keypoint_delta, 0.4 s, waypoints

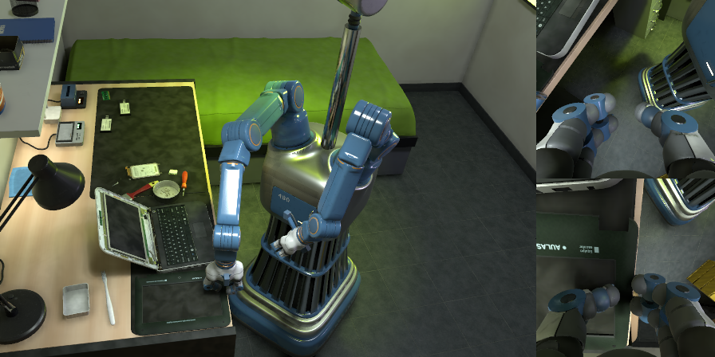R -13 1305 961, 0 100 0, 98 0 18, 11, tips 0 -18 108, 15 16 111, -15 16 111. L 164 1238 1079, -40 84 37, 71 3 70, 20, tips 0 22 116, 15 -20 117, -15 -20 117. Camera 1324, 6 67 74, 100 -9 0

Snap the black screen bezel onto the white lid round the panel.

R515474497503500500480501497t500509494i500491494m500491494 L500500500503500503497499497t500500500i500500500m500500500
